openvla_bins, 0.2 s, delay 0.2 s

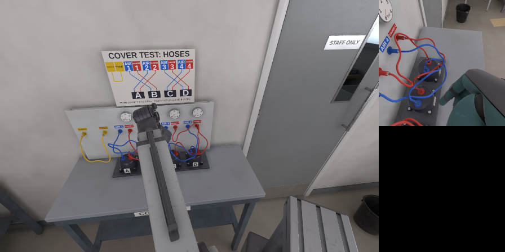R -148 62 861, -38 34 86, 88 42 22, 21, tips 15 20 122, 15 75 123, 6 37 87, -9 31 78, -18 32 71. Base. Head -64 35. Camera 1696, 0 -82 -58

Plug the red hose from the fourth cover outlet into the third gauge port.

122 129 127 125 113 103 58 128 128 128 128 128 128 128 128 128 128 128 128 128 128 128 128 128 128 128 128
